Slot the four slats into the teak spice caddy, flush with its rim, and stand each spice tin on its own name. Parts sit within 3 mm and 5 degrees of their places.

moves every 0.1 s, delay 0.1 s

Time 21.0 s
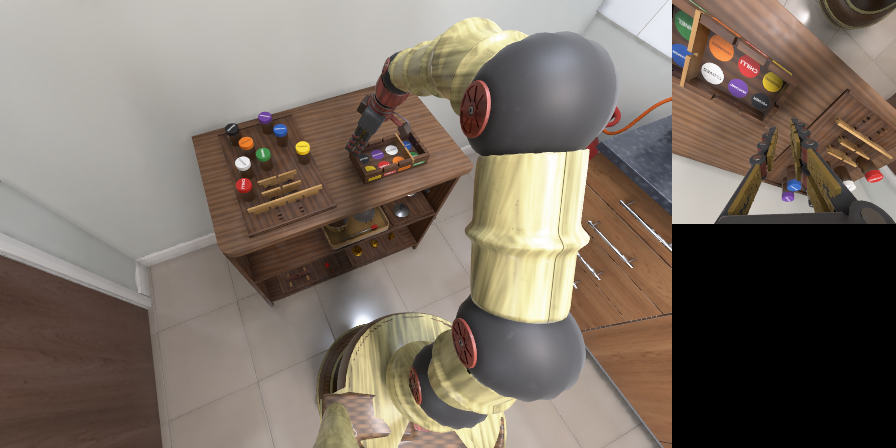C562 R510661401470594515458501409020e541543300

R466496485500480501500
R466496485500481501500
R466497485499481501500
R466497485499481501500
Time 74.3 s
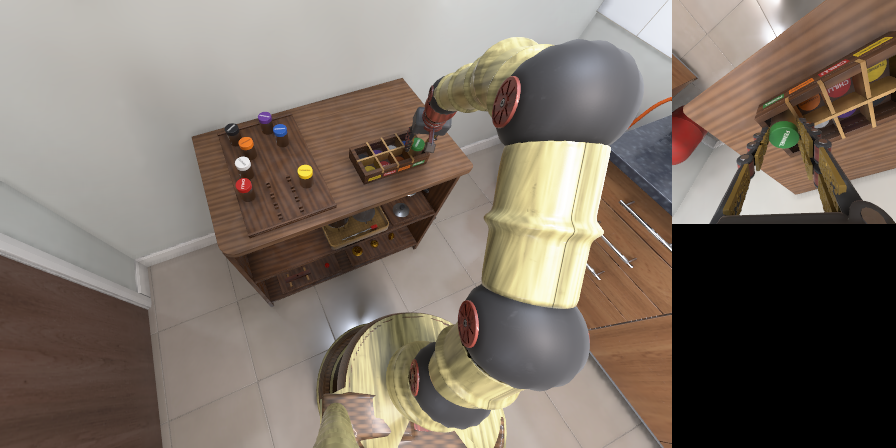C562 R566673415504593537401500512043e553547305

hold
hold
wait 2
R500498499
hold
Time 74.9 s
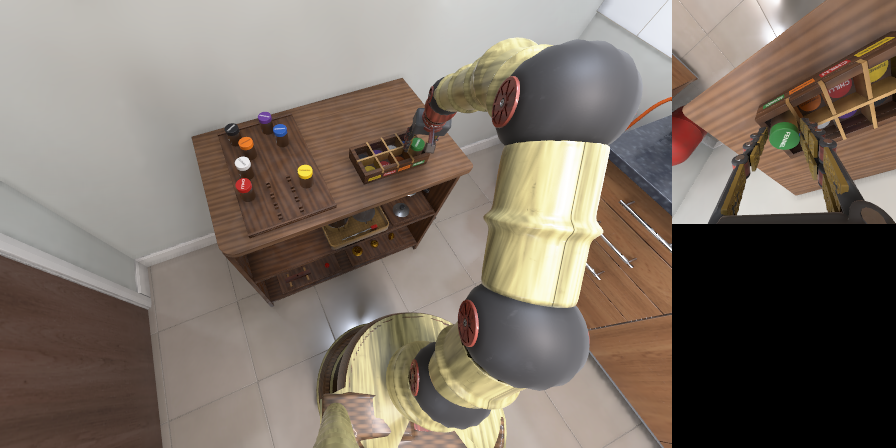C562 R566674415504593536401500512056e553547305

hold
hold
hold
R500488499
R500477499
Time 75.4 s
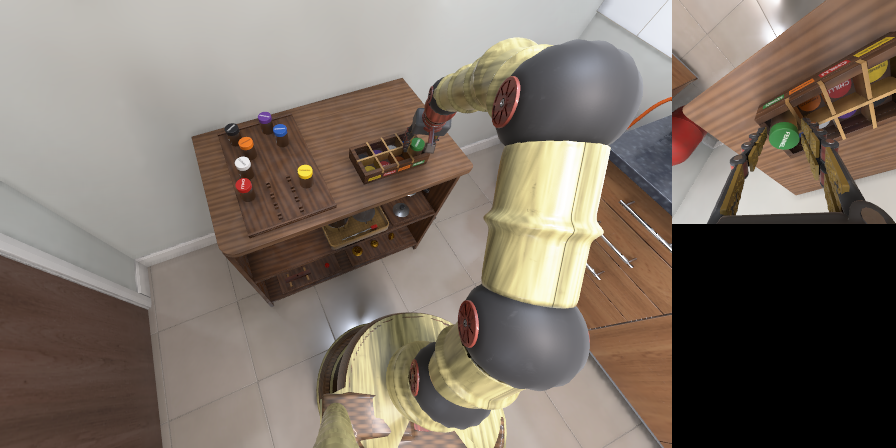C562 R566672415504593536401500512056e553547304

R496463500
R489459501
R475466503
R462479505
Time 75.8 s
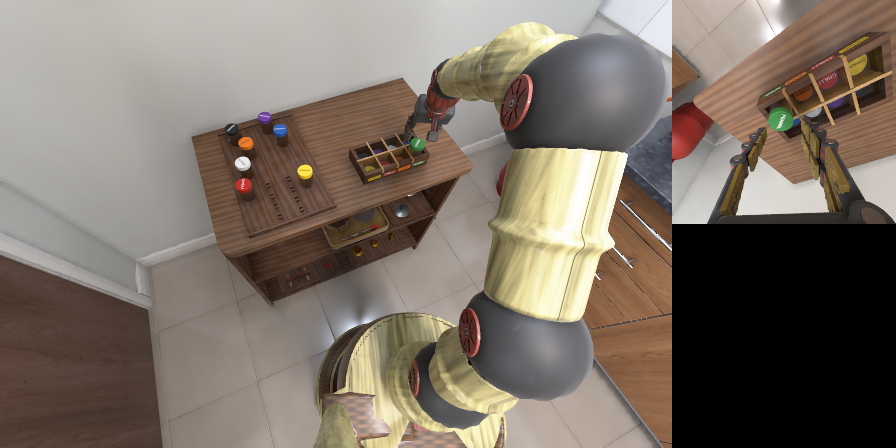C562 R560658416504593537401499512056e550542299

R451492507
R446497508500499500500
R444500508
R444499508
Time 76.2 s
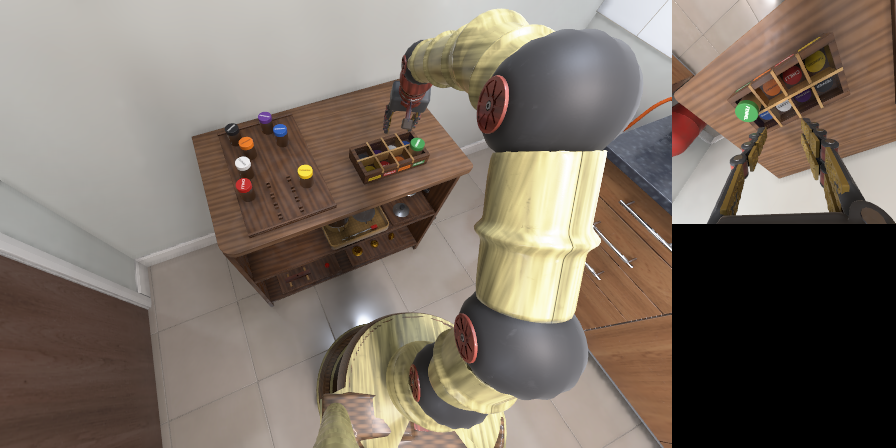C562 R539656419504593536401500511056e542543301

R444500507500498501500
R445500507
R445500507501499501500
R445500507501499501500
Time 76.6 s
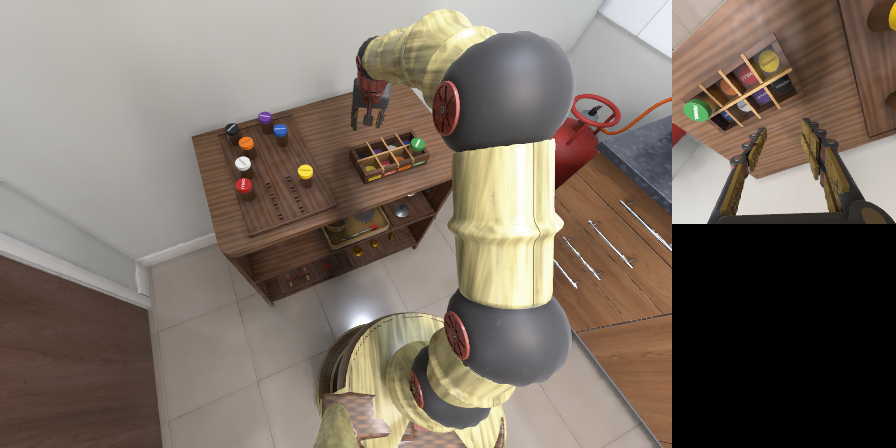C562 R518657423504593536400500510056e533546305

R445500507
R445499508501498501500
R445500508
R445500507
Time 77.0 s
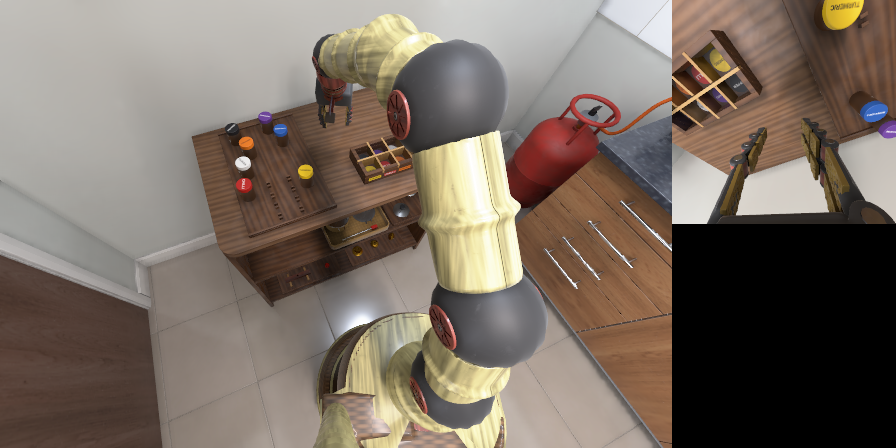C562 R495657426503593537400500508056e523551310

R445500507501499500500
R446499507
R449499507501499501500
R454500506500499501500
